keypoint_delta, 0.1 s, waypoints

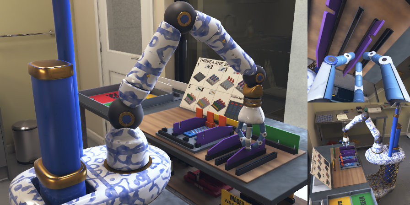R 331 484 1059, 0 100 0, 60 0 -80, 23, tips 0 -19 146, 16 10 146, -17 10 146. Base. Camera 553, -1 29 96, 100 2 0

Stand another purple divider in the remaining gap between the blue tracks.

R500504499497500504502501496t500501500i500500500m501499501 B500499500
